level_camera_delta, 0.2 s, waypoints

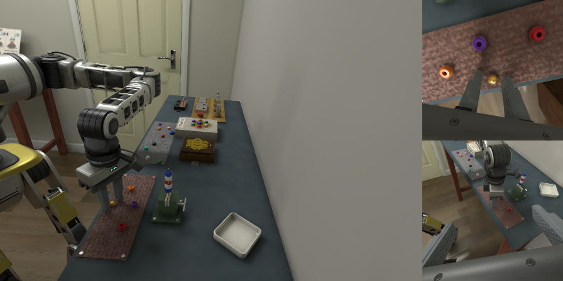R -357 169 214, 48 52 70, 87 -27 -41, 110. L -209 418 410, 1 100 0, -47 0 -88, 29. Camera 442, 4 48 87, 100 -9 0

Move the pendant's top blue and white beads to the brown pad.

R500500500 L513474502494503492500
